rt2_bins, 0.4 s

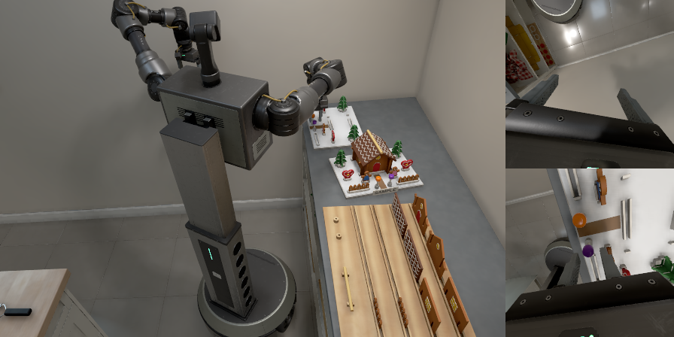R 621 -140 92, -1 1 -100, 53 -85 -2, 37. L 441 455 332, 0 0 -100, 0 100 0, 110. Base. Camera -813 -740 1189, 60 43 -67, 50 -86 -10

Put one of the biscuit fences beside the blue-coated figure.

0 114 72 160 128 127 152 205 128 128 128 128 128 128 0 128 128 128
